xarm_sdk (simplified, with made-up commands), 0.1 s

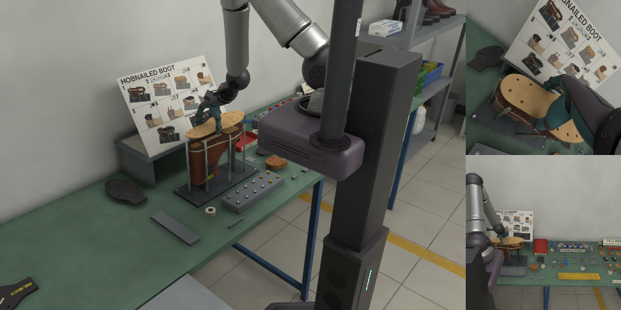R 494 2 253, 4 0 -100, 100 0 4, 71, tips 15 5 125, 24 91 126, 6 91 125, -10 43 56, -22 42 51. Base. Camera -424 847 846, 60 -63 -49, -73 -69 0
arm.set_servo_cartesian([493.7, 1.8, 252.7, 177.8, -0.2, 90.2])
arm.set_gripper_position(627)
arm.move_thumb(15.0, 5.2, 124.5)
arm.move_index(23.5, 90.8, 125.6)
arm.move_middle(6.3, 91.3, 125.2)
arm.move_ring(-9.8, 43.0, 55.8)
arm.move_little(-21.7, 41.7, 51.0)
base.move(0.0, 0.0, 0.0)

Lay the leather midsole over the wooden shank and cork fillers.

arm.set_servo_cartesian([492.6, 3.0, 240.3, 176.5, -0.1, 90.2])
arm.set_gripper_position(499)
arm.move_thumb(15.9, 23.4, 123.8)
arm.move_index(22.6, 81.2, 125.4)
arm.move_middle(6.1, 81.5, 124.3)
arm.move_ring(-10.0, 42.4, 56.0)
arm.move_little(-21.2, 41.3, 51.4)
